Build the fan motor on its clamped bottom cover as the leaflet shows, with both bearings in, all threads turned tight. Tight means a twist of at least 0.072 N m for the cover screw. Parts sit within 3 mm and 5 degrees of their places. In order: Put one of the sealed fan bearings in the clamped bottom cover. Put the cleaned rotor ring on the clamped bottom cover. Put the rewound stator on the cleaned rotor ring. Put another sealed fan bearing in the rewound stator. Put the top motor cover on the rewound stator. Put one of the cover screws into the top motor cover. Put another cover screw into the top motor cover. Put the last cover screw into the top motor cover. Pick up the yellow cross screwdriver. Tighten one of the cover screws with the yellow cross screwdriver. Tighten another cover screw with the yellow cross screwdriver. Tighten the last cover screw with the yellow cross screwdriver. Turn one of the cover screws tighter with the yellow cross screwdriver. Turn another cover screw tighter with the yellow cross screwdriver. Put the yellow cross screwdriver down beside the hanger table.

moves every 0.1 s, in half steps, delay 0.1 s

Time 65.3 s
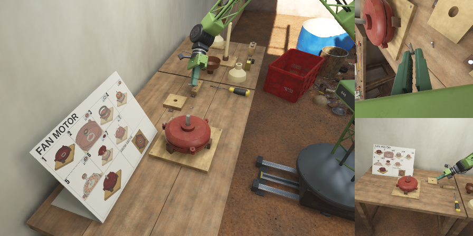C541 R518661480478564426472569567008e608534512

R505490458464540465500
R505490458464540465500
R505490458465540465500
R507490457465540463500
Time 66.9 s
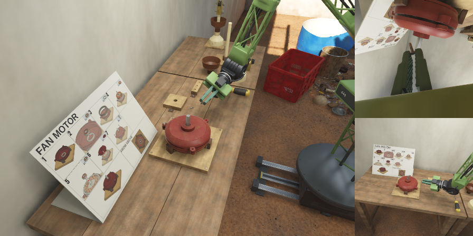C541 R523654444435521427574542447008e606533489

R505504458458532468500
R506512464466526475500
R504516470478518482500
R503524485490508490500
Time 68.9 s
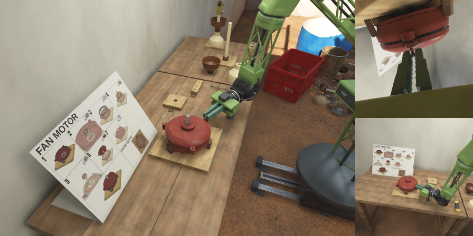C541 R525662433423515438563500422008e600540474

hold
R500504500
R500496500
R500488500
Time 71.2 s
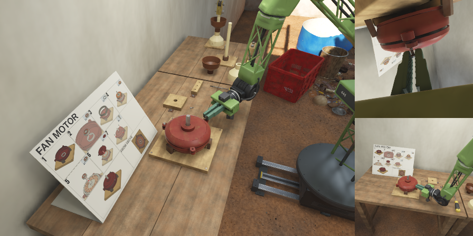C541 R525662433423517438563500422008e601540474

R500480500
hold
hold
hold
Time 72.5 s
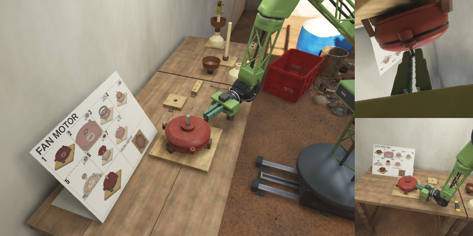C541 R525662432422512438562497422008e600541474

R500504500
R500506500
R500508500
R500508500
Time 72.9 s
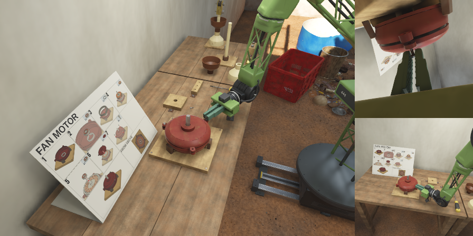C541 R525663432422512438562497422008e599542474

hold
hold
hold
R498500502
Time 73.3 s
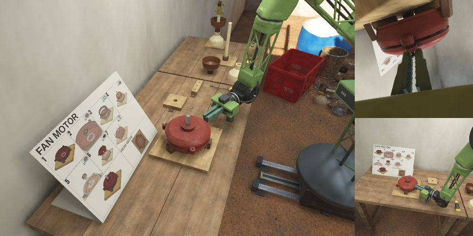C541 R525664432422512438562497422008e599543474

hold
R498500502
hold
hold
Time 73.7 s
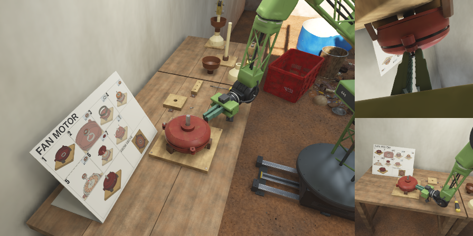C541 R524664433422512438562497422008e598543474

hold
hold
R500500502
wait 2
R500500498
hold
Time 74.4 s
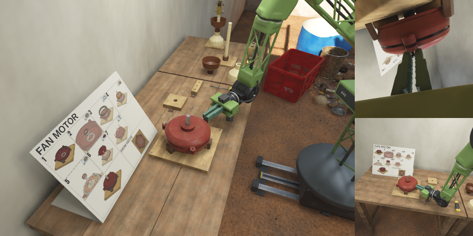C541 R525664433422512438562497422008e598543474

hold
hold
R500500500500500500510
R500500500500500500506
hold
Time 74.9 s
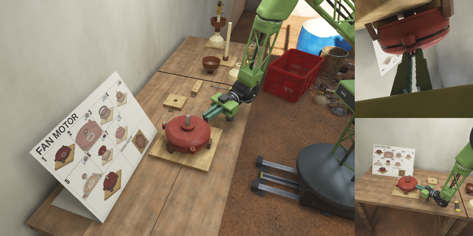C541 R525664433422512438562497422014e598543474

hold
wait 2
R505476503
R506456507502500498503
R498460521510504481503
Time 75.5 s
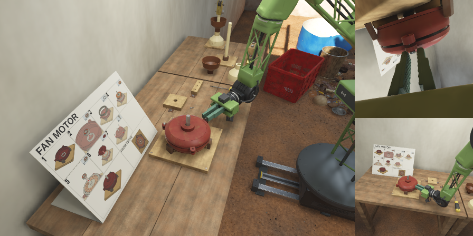C541 R525660433422512438562497422014e602539475

R487484536521506465503
R488496548527506457500
R487508554529508455500
R487514552527508455500
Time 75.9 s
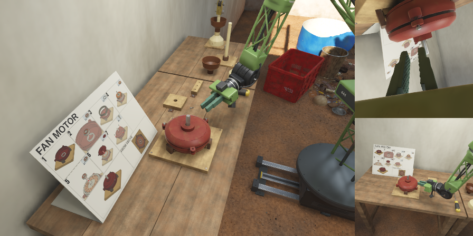C541 R523657441427540445558494419017e615524479

R489516550525508457500
R488516546524506462500
R491514535518504471500
R493510526512504481500
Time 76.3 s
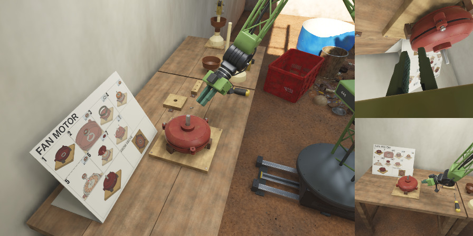C541 R520660451440568458552493415017e619519481

R496510519511504483500
R496508517509502486500
R496508517509502486500
R496510517509502486500
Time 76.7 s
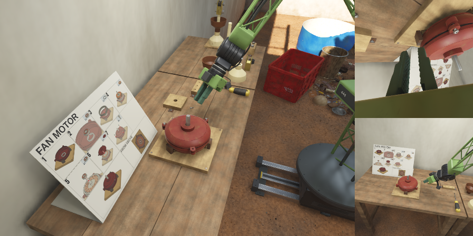C541 R519662455448577464549493413017e619519481

R496508517509502486500
R496510517509504486500
R496510517509504486500
R497512515509502486500
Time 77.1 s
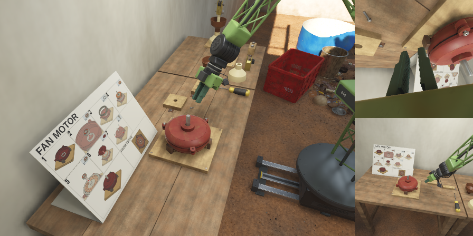C541 R518664459455584470547493412017e618520481

R498510517507502486500
R498510517507502486500
R496510517508502488500
R496512517510502488500
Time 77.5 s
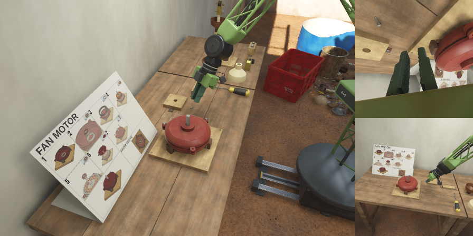C541 R517666463464590476545494411017e616522481

R496514519511502485500
R495520524512504479500
R494524530513504477500
R493526532515504476500
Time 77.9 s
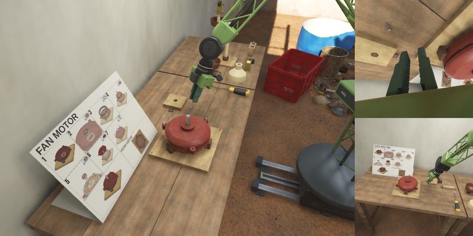C541 R516670467476596484542496409017e611527481

R493528532517504474500
R493544534518506471500
R493556534518506471500
R495548522
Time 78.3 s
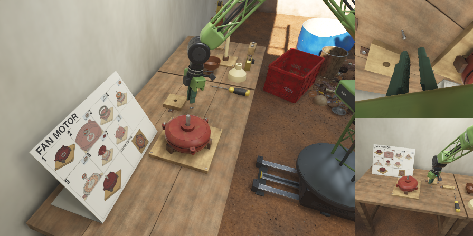C541 R515676474492600495539498408017e605534481

R498530509505500495500
R500512502
R500506500500500500500
hold
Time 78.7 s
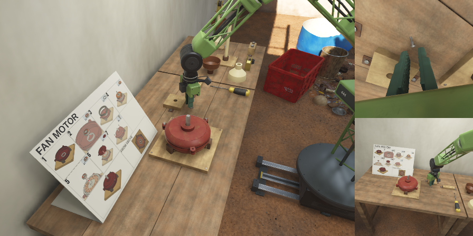C541 R514683477500600500538500407017e599541480

hold
R500512498500502500500
R502524500500504500500
R502528500
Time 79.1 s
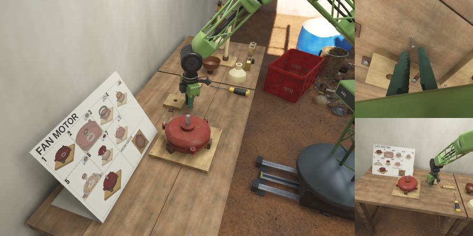C541 R514685477500600500537500407017e598543480

R500520500500502500500
R498510500
R500504500
R500500500500500500492
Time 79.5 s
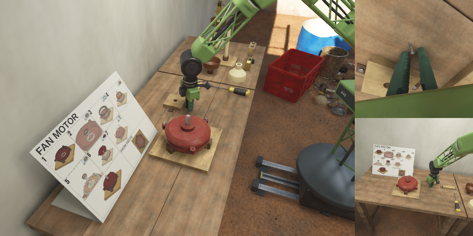C541 R515689477500600500536500407017e597544480

R500502500500500500483
hold
hold
hold
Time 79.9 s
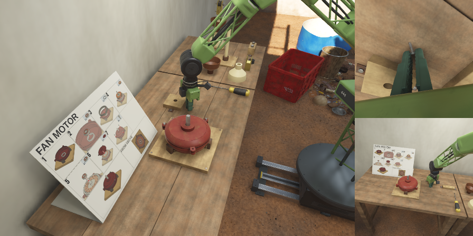C541 R515689477500600500535500407009e597545480

hold
hold
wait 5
R500472500
R500444500
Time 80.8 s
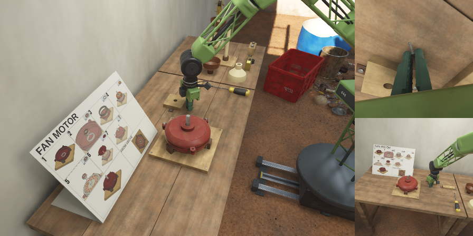C541 R515689477500600500535500407008e597545480

R500418500
R500412500
R500406500
R500412500
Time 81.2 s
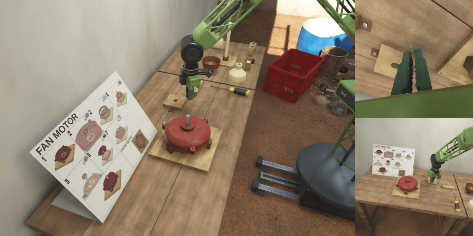C541 R515668477500600500535500407008e605534481

R500432500
R500454500
R500478500
hold
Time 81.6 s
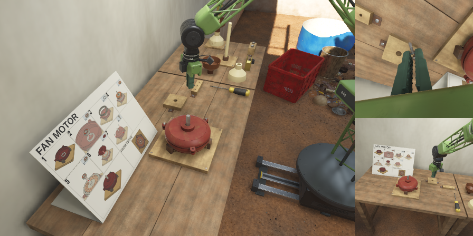C541 R515658477500600500535500407008e610529481

hold
hold
B500500501
B500500511
B500500527
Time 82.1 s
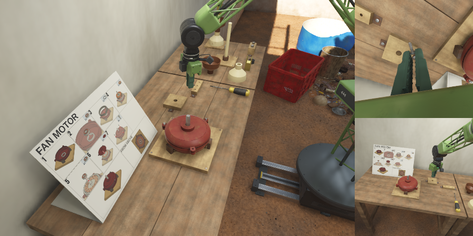C541 R515658477500600500536500407008e610529481

B500500545
B500500556
B500500559
B500500553
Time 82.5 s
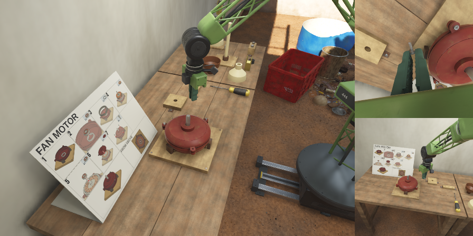C541 R517658449500600500546500411008e611529464

B500500540
B500500522
hold
hold
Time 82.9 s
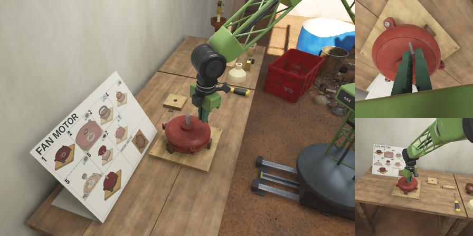C541 R524658420500600500557501418008e615529447

hold
hold
R500500500498502502500
R497494495490506508500
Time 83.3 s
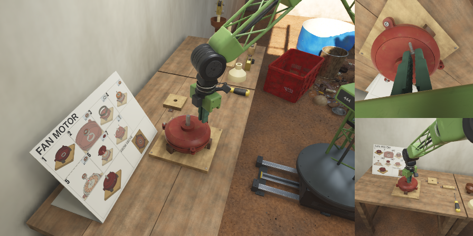C541 R524658421500600500557500418008e615529447

R494488491479512517500
R491486486471522527500
R488490482469530534500
R487492480472534539500
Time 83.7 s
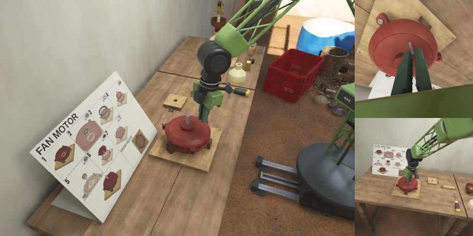C541 R522656418484598485546494412008e621522451

R485492481476536540500
R488492482484536538500
R486494485489534535500
R488496484494528530500
